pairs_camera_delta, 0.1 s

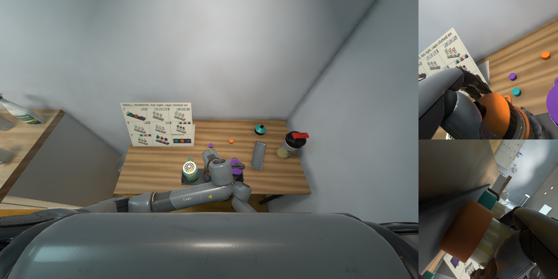R 5 167 813, -36 -71 60, -93 32 -19, 31, tips 18 14 125, 25 64 123, 6 57 121, -14 64 122. L 18 120 685, -1 53 85, 34 80 -50, 69, tips 17 -3 124, 27 -88 125, 6 -90 125, -14 -43 56. Base. Head 0 58. Camera 1650, 0 -53 -85

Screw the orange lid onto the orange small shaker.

R: position x=+0 y=+0 z=+0 rotation rx=-0.1 ry=+0.0 rz=+0.0 grip=-21 thumb thumb_x=+2 thumb_y=+36 thumb_z=-10 index index_x=-2 index_y=-26 index_z=-8 middle middle_x=+0 middle_y=-11 middle_z=-2 ring ring_x=+1 ring_y=-7 ring_z=-3 | L: position x=+0 y=+0 z=+0 grip=-14 thumb thumb_x=+3 thumb_y=-32 thumb_z=-3 index index_x=-1 index_y=+16 index_z=+0 middle middle_x=+0 middle_y=+16 middle_z=-2 ring ring_x=+0 ring_y=+0 ring_z=+0 | base forward=+0 left=+0 turn_left=+0.0
